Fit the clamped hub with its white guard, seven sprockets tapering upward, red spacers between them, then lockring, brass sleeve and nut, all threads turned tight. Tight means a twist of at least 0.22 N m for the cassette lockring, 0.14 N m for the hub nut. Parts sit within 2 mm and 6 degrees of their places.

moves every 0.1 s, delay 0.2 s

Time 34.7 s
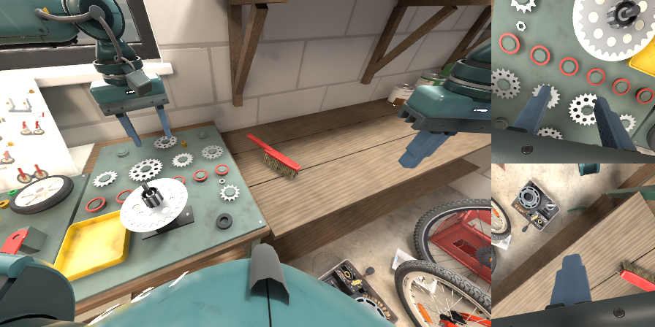C543 R581556304499600500401499515000e630515248 L456559335501600500411500454054e394506291 E510544

hold
hold
hold
hold
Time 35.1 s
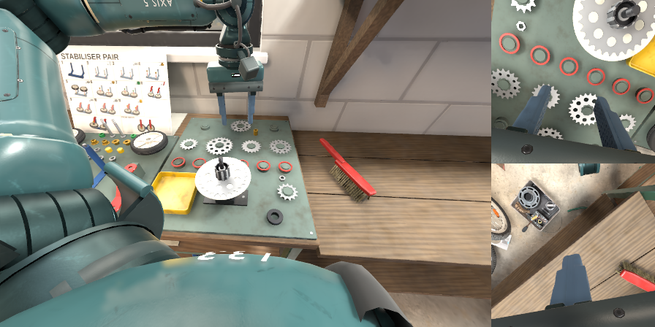C545 R602555268499600500415499552000e626515197 L499558345500600499400500492054e426506329 E533545

hold
hold
hold
L500510500500503500500
L500521500500508500500
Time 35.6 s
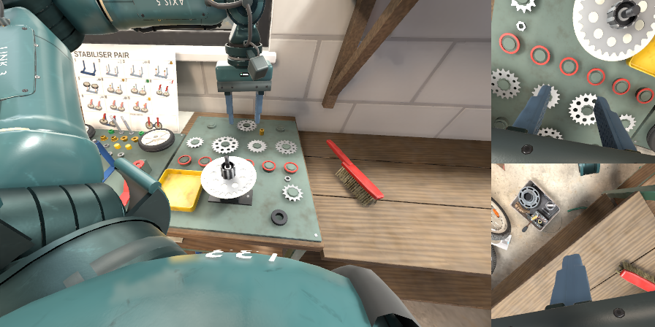C545 R603555266499600500415499553000e625515196 L501558345500600499400500494054e427506330 E533545

L500531501500522500500
L501536501500535500500
L501539501500543500500e501516508
L500539500500544500500e501514507
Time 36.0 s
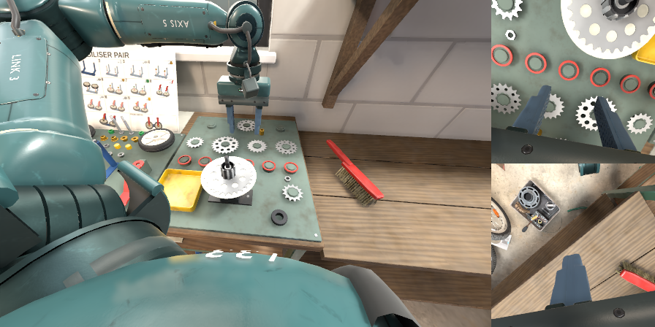C545 R603555266499600500415499553000e625515196 L501570346500600499403500523054e427512333 E533545

L500538500500541500500e502515507
L500536500501535500500e501514506
L500530501501521500500
L500521500500508500500
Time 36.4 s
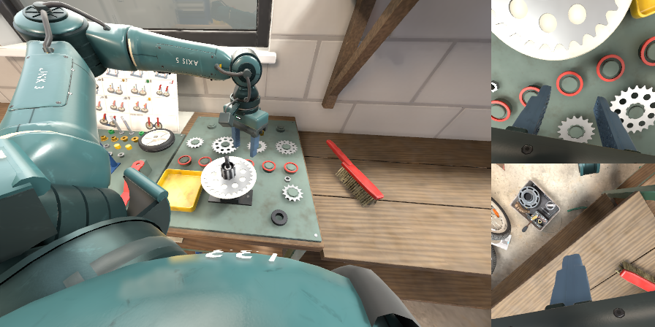C545 R603555267499600500415499553000e625515196 L501584346500600500428500569054e428516335 E533545

L500511500
hold
hold
hold
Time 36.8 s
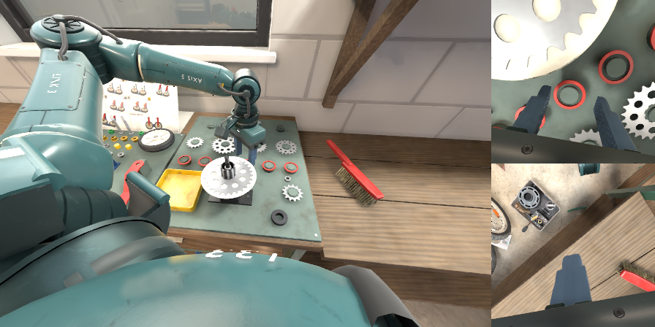C545 R603555266499600500415499553000e625515196 L501592346499600500438500578054e429520337 E533545

L504504501
L507510502
L506514502
L503514501
L501509500
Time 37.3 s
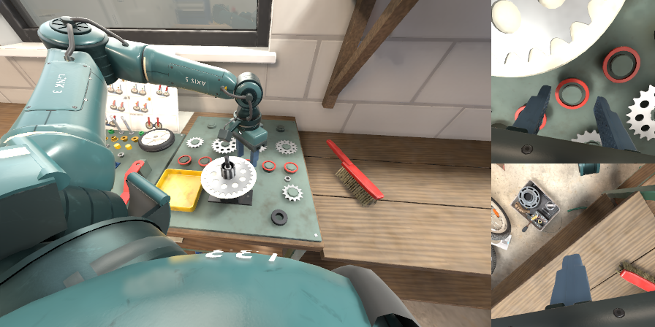C545 R603555266499600500415499553000e625515196 L503594346500600500437500578054e430520338 E533545

hold
hold
L499499500500500500478
hold
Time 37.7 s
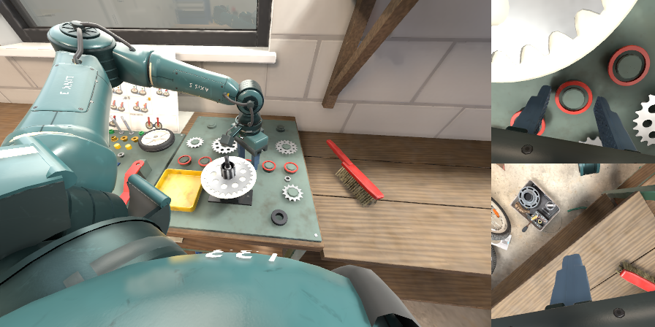C545 R603555266499600500415499553000e625515196 L503598346500600500437500578054e432522339 E533545

L500500500
hold
L500500500
L500497500
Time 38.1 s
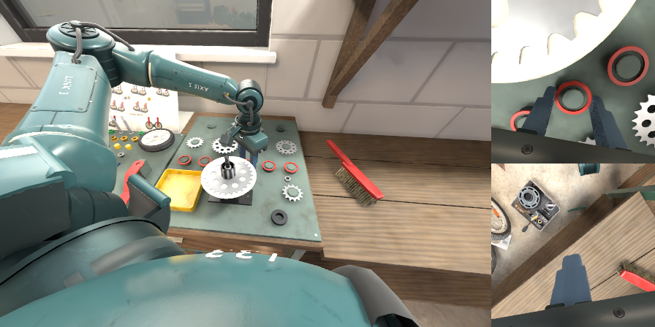C545 R603555267499600500415499553000e625515196 L503597346500600500437500578042e431522338 E533545

L500492500
L500484499
L499475497
L498464494e492487493
L496456490e491484491
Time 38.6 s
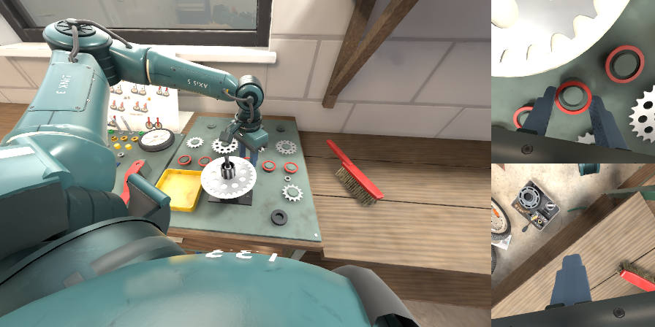C545 R603555266499600500415499553000e625515196 L503594346500600500437500578042e431521338 E533545

L494453485500500500500e490483489
L492454481e489484489
L490456476e489487489
L489460472e488487488
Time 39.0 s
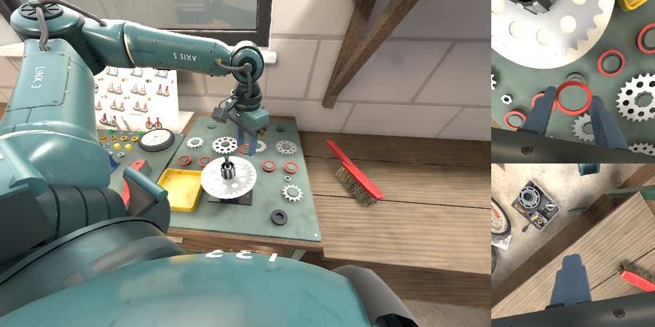C545 R603555266499600500415499553000e625515196 L501577342500600500437500578042e427515334 E533545

L487466467
L485472464
L486485466
L488497472
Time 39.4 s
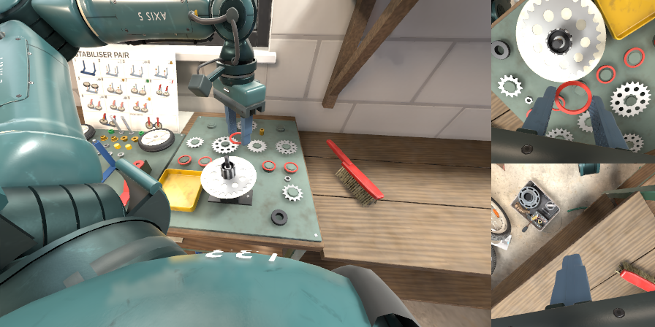C545 R603555266499600500415499553000e625515196 L497560331500600500437500578042e422509329 E533545

L492507482
L496512490
L499509495
hold
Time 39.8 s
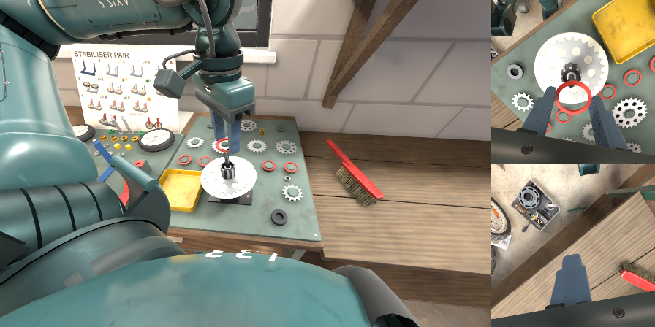C545 R603555267499600500415499553000e625515196 L492557319500600500437500578042e417510327 E533545

hold
hold
L500507501e499500499
L500514501e499502500
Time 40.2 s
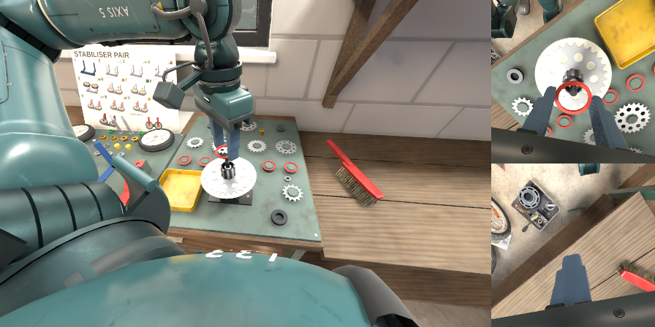C545 R603555267499600500415499553000e625515196 L492559318500600500437500578042e417510327 E533545

L500518500e499504502
L500518500
L500515500
L500511500
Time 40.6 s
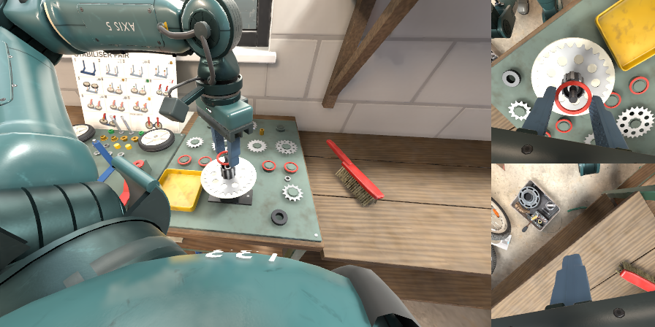C545 R603555267499600500415499553000e625515196 L492565318500600500437500578042e417511327 E533545

L500506500
hold
hold
hold
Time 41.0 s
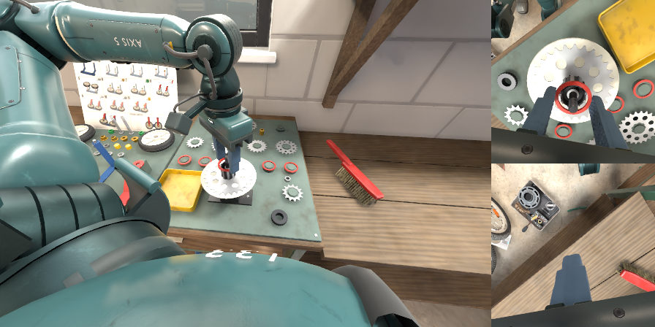C545 R603555266499600500415499553000e625515196 L492569318500600500437500578042e417513328 E533545

L500501500
L500502500
L500503499
hold
L500503500
L500505500
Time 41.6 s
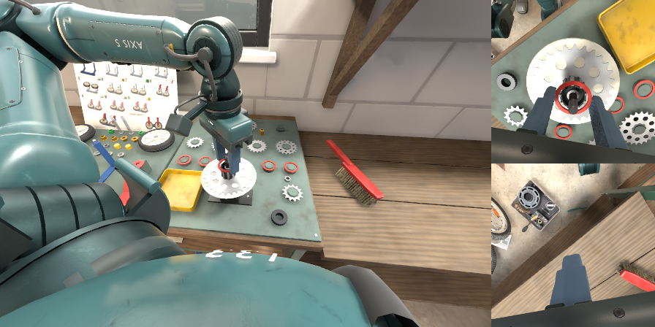C545 R603555266499600500415499553000e625515196 L492570318500600500437500578042e417513328 E533545

L500506500
L500506500
L500505500
L500506500
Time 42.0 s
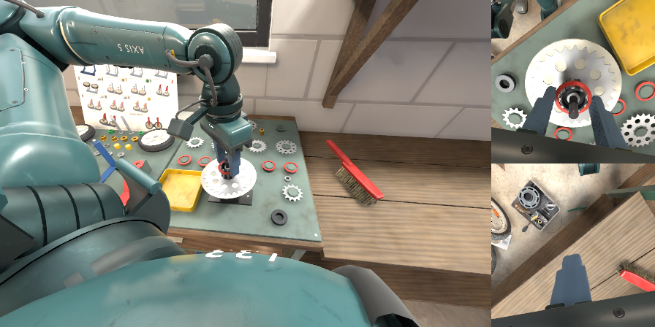C545 R603555266499600500415499553000e625515196 L492571318500600500437500578042e417514329 E533545

L500506500
L500506500
L500506500
L500506500
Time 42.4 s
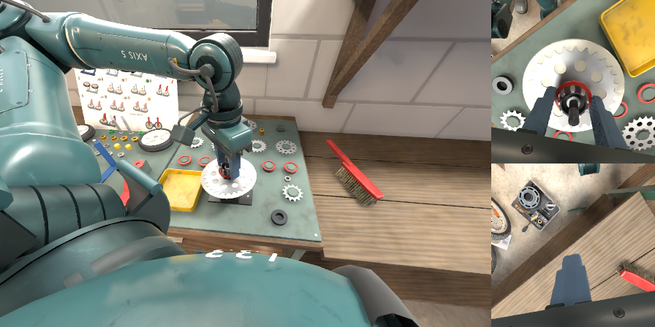C545 R603555266499600500415499553000e625515196 L492574318500600500437500578042e417515329 E533545

L500506500
L500505500
L500503500
hold
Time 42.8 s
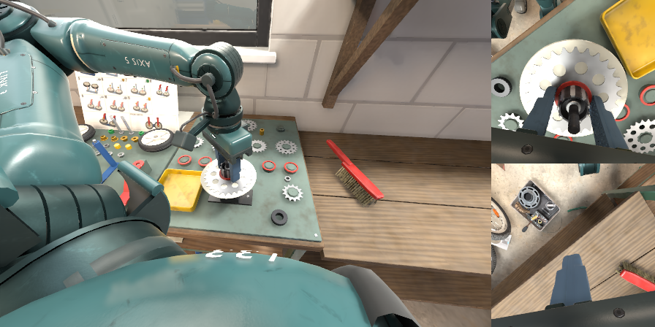C545 R603555266499600500415499553000e625515196 L492576318500600500437500578042e418516330 E533545

L500500500
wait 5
L500500500500500500510
L500500500500500500508
L500499500
L500496500500500500540
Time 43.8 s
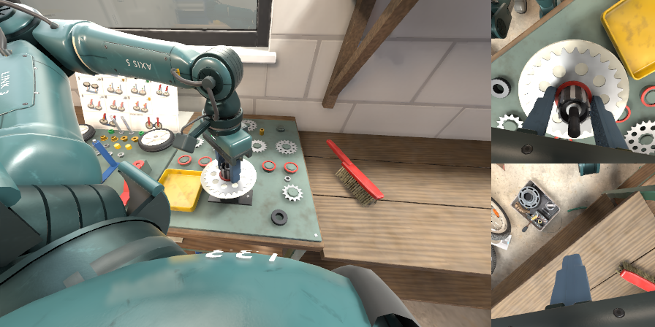C545 R603555266499600500415499553000e625515196 L492577318500600500437500578043e418516330 E533545

L500486500500500500540
L500477500500500500540
L500468500500500500540
L500464501500500500540
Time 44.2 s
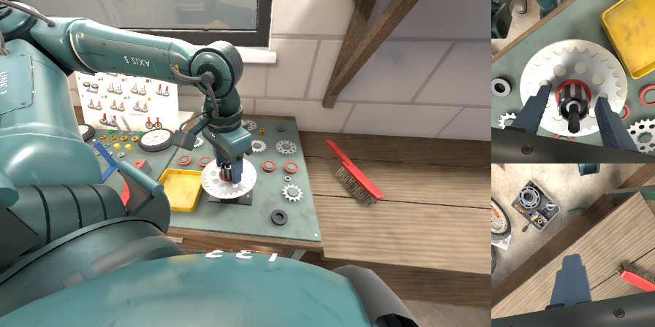C545 R603555266499600500415499553000e625515196 L492574318500600500437500578061e417515329 E533545

L499470506
L498481513500498500500e497495496
L496494526500494500500
L494505536500490500500
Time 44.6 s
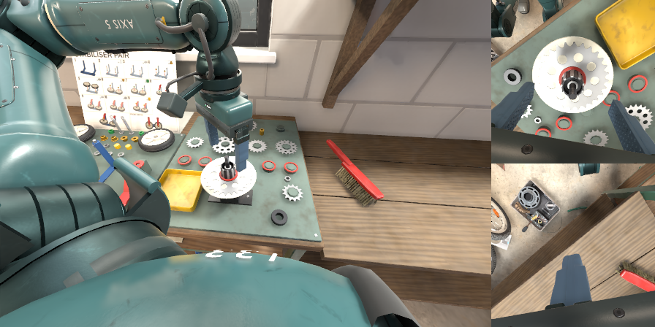C545 R603555267499600500415499553000e625515196 L491561319500600500437500578097e417512328 E533545

L493514541500486500500
L493518542500483501500
L494521541500482501500
L494523540501482500500e499508502
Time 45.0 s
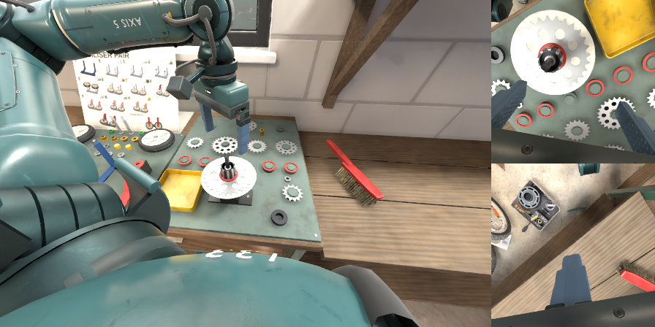C545 R603555266499600500415499553000e625515196 L489562332500600500427500569110e414515327 E533545

L494525539501482500500
L494526538501481500500
L495528537501482500500
L495530536501483500500
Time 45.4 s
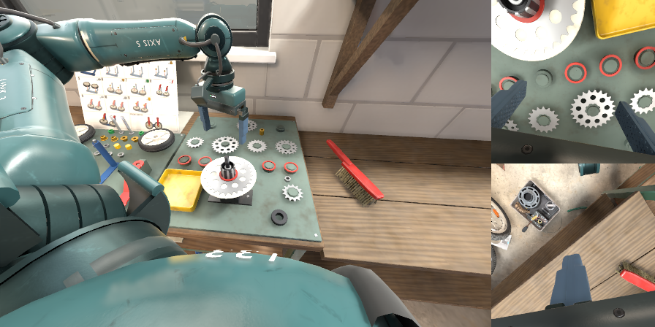C545 R603555266499600500415499553000e625515196 L487571349500600499412500548110e414519329 E533545

L495532534501486500500
L495532532501489500500e507513508
L497526523
L498519514500498499500
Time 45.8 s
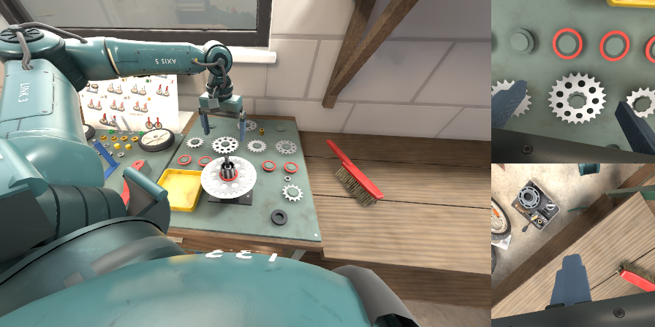C545 R603555266499600500415499553000e625515196 L484583364500600499403500525110e417523332 E533545

L500509506
hold
L500500500501500500500
hold
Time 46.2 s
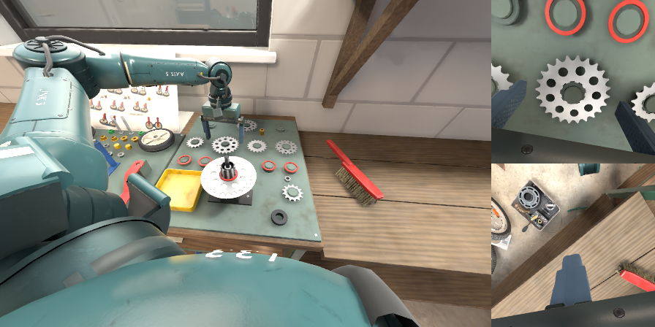C545 R603555266499600500415499553000e625515196 L483592371500600499402500519110e419526334 E533545

hold
L500505501
L500510502
L500513502
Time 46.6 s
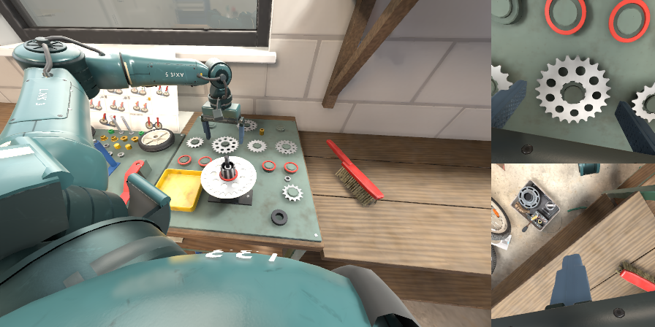C545 R603555266499600500415499553000e625515196 L483592371500600500402500519110e418526334 E533545

L500512502
L500509501
L500505500
hold
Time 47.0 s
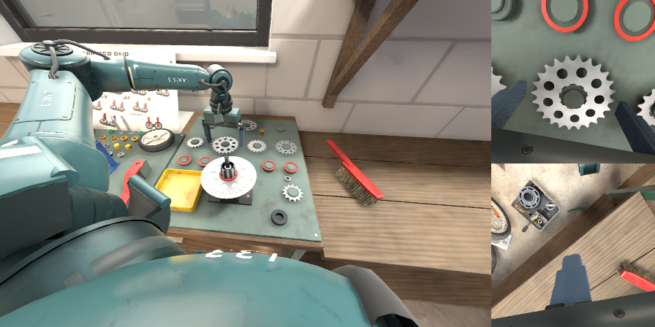C545 R603555266499600500415499553000e625515196 L483597372500600500402500519110e419528334 E533545

hold
L500500500500500500478
hold
hold
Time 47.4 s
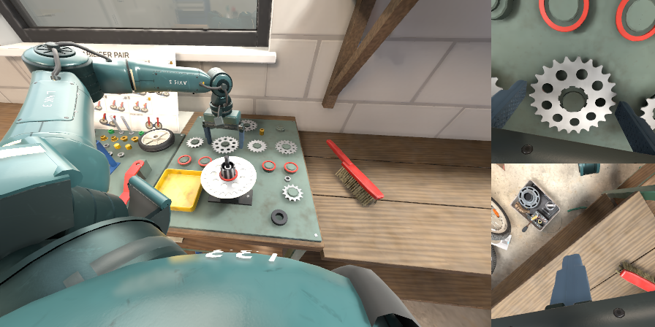C545 R603555266499600500415499553000e625515196 L483598372500600500402500519106e419528334 E533545

hold
L500499500
L500496500
L500492499
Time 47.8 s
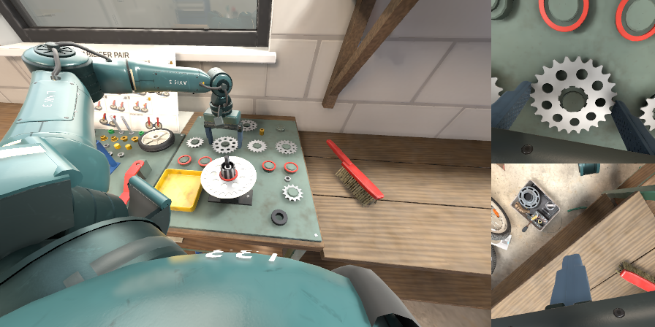C545 R603555266499600500415499553000e625515196 L483598372500600500402500519099e419528334 E533545

L501484496
L502476491
L503466484
L504460476e494487493
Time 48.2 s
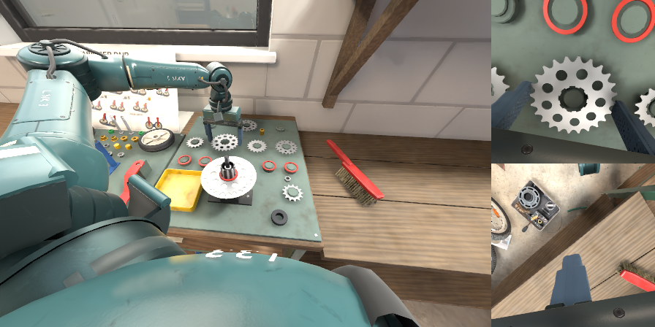C545 R603555266499600500415499553000e625515196 L483593371500600500402500519099e419527334 E533545

L505459469
L505461465
L505464462
L506467460
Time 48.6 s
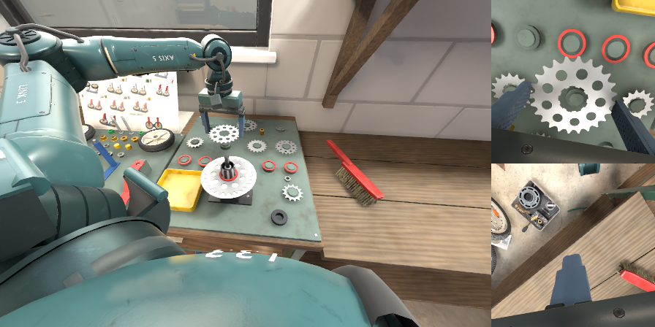C545 R603555267499600500415499553000e625515196 L485577360500600501402500519099e416523331 E533545

L507470457
L508473455e501485495
L508477452e503483495
L508482452e505483496
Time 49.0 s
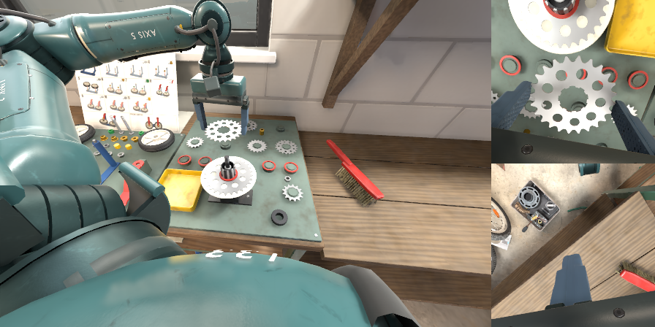C545 R603555266499600500415499553000e625515196 L488563343500600501402500519099e414519329 E533545

L507489454
L506497460
L505506472
L503510485
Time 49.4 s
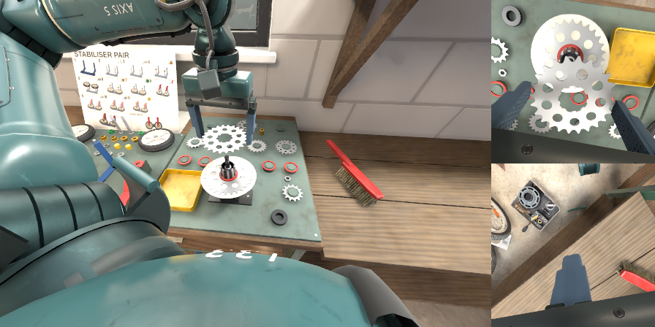C545 R603555267499600500415499553000e625515196 L490557324500600501402500519099e416512327 E533545

L502508494
hold
L500501499
hold
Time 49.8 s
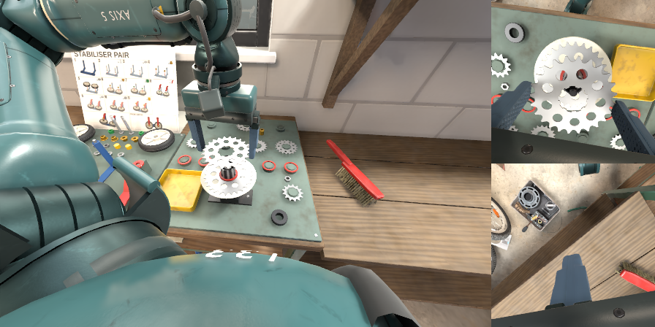C545 R603555266499600500415499553000e625515196 L492560318500600500402500519099e417511327 E533545

L500501500
L500506500
L500512500
L500517500
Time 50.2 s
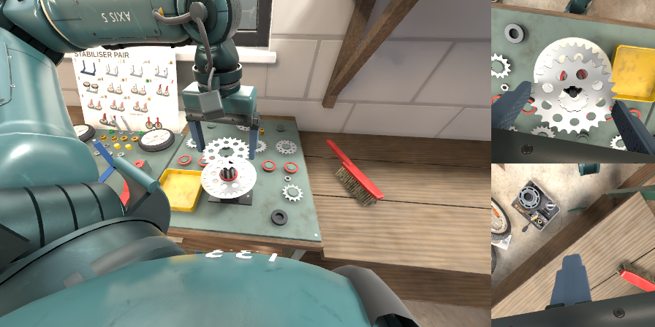C545 R603555266499600500415499553000e625515196 L492560318500600500402500519099e417511327 E533545

L500518500
L500515500
L500511500
hold
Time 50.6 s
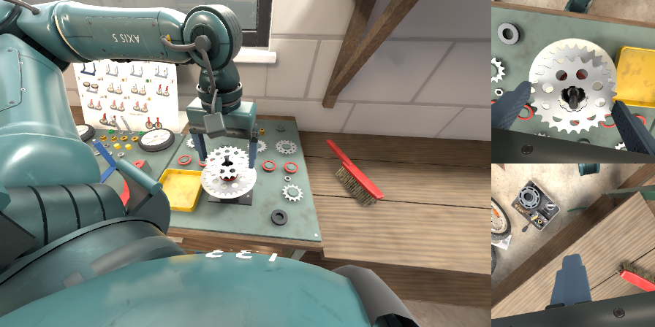C545 R603555266499600500415499553000e625515196 L492567317500600500402500519099e417514329 E533545

hold
hold
L500500500
L500501501
L500502501
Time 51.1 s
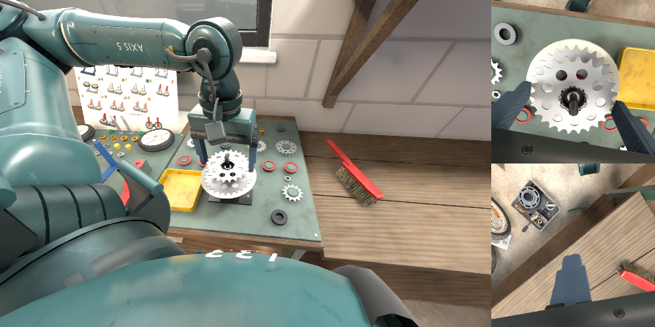C545 R603555266499600500415499553000e625515196 L492569317500600500402500519099e417515329 E533545

L500503501
L500503500e500498499
L500505500
L500499500
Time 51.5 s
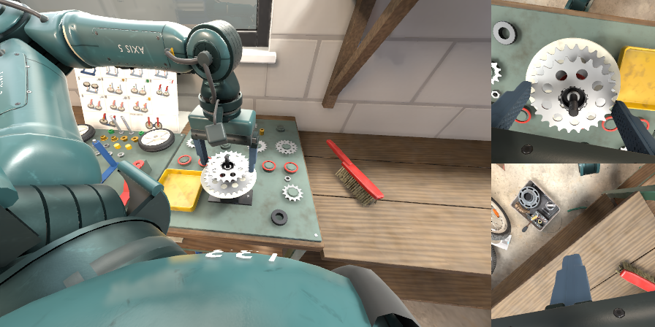C545 R603555267499600500415499553000e625515196 L492570318500600500402500519099e417515329 E533545

hold
hold
hold
hold
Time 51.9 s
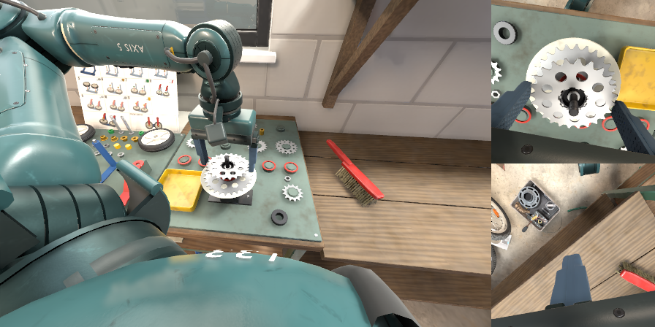C545 R603555266499600500415499553000e625515196 L492570318500600500402500519099e417515329 E533545

hold
L499501499
L499501498
hold
L500500499
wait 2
L500502499
L500504499
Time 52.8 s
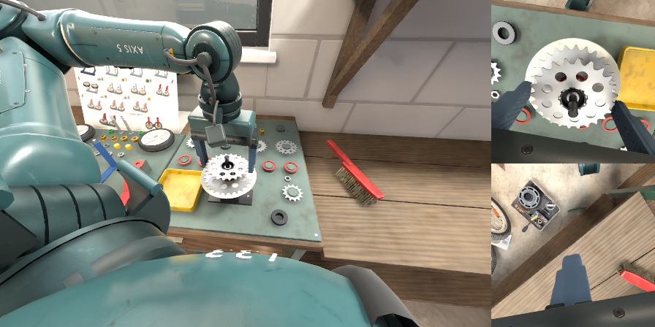C545 R603555266499600500415499553000e625515196 L491570318500600500402500519099e417515329 E533545

L500505499
L500506499
L500506499
L500506499
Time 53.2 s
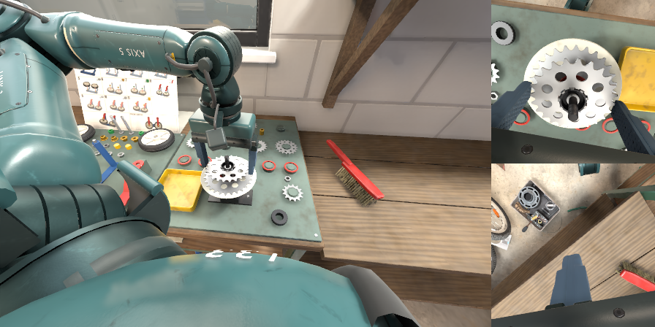C545 R603555266499600500415499553000e625515196 L491572318500600500402500519099e417515329 E533545

L500506499
L500506499
L499506499
L499506499
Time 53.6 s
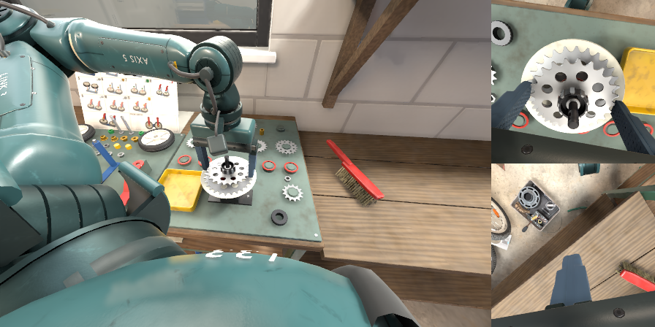C545 R603555266499600500415499553000e625515196 L492575318500600500402500519099e417516330 E533545

L500505499
L500503499
L500502499
hold
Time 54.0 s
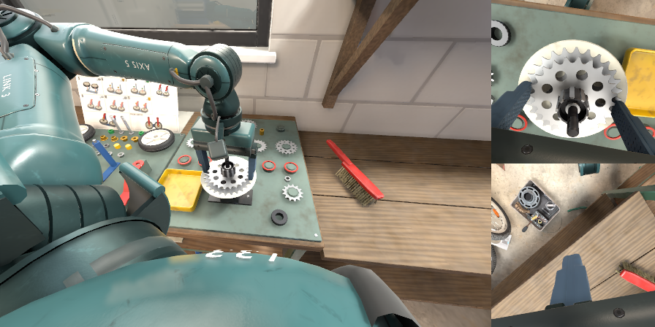C545 R603555266499600500415499553000e625515196 L491577318500600500402500519099e417517330 E533545

hold
L500500500500500500510
L500499500500500500508
L500497500
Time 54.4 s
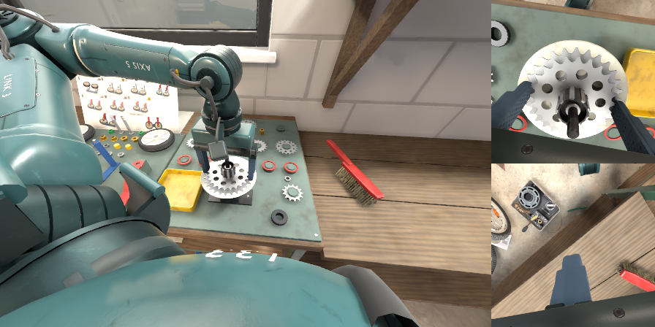C545 R603555266499600500415499553000e625515196 L491577318500600500402500519099e417517330 E533545

L500495500
L500486500
L500476500500500500460
L500466501500500500460
